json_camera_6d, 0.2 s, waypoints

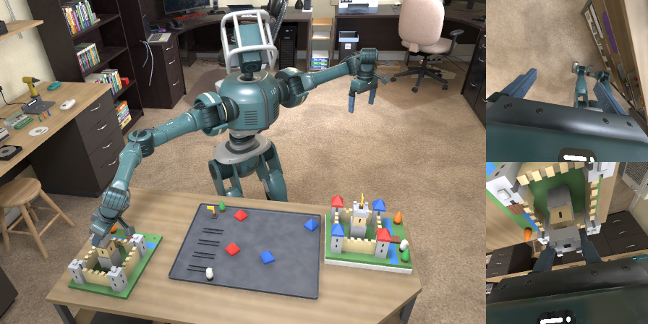R -465 244 1176, -44 65 61, -25 57 -79, 48. L 496 -238 1510, 6 82 57, -83 35 -42, 110. Base. Camera 1006, -5 -82 -57
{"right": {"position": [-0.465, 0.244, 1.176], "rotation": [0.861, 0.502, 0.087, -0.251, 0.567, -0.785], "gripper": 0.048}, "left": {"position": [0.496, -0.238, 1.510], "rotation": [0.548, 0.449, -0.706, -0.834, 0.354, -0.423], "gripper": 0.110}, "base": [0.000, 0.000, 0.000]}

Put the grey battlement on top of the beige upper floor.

{"right": {"position": [-0.461, 0.246, 1.177], "rotation": [0.861, 0.501, 0.082, -0.251, 0.560, -0.790], "gripper": 0.036}, "left": {"position": [0.496, -0.238, 1.510], "rotation": [0.548, 0.449, -0.706, -0.834, 0.354, -0.423], "gripper": 0.110}, "base": [0.000, 0.000, 0.000]}
